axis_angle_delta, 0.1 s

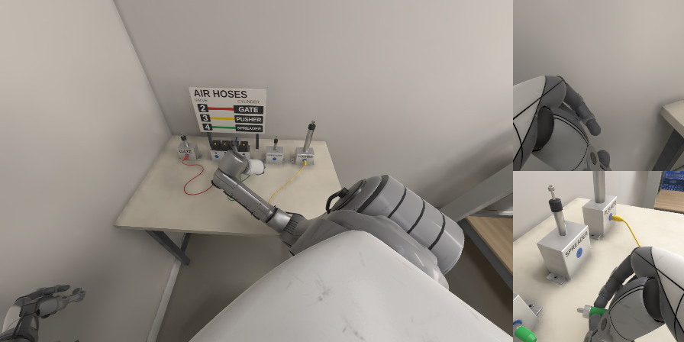R 560 -418 869, 54 -22 -81, -55 -82 -15, 0, tips 18 39 121, 20 62 123, 7 49 68, -11 46 60. L 503 273 910, 37 -44 -82, -77 -64 1, 10, tips 17 -32 122, 18 -70 124, 7 -47 80, -11 -44 71. Base. Head -41 47. Camera 113 -51 1475, 51 -45 -74, -66 -75 0

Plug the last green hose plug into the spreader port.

right position: -2.8 -4.0 -0.2; rotation: 0.06 -0.05 -1.00 6.0; thumb: 0.2 2.3 -1.0; index: 0.4 -2.2 -1.4; middle: 0.0 0.0 -0.1; ring: 0.0 0.0 0.0
left position: 0.0 0.0 0.0; gripper: 1.1; thumb: 0.0 0.0 0.0; index: 0.0 0.0 0.0; middle: 0.0 0.0 0.0; ring: 0.0 -0.1 -0.1
base: 0.0 0.0 0.0
head: 0.1 0.0
